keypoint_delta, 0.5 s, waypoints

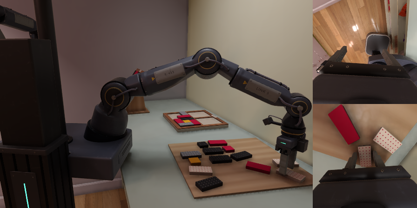R 444 401 679, 0 100 0, 80 0 61, 48. L -588 122 1152, 0 100 0, 99 0 -14, 110. Base. Camera 436, 0 25 97, 100 1 0

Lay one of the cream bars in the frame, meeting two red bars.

R500506500512500510488500490 L499500501501500499501501499 B500500500
